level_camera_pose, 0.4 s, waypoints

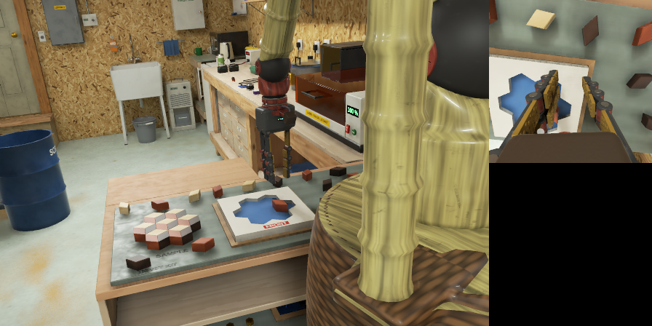R 59 411 1002, 0 100 -1, 91 1 42, 38. Base. Camera 499, -3 35 94, 100 7 0
R515603500500600499591501542038 B500500500

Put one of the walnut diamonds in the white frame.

R516607521500600500584500554038
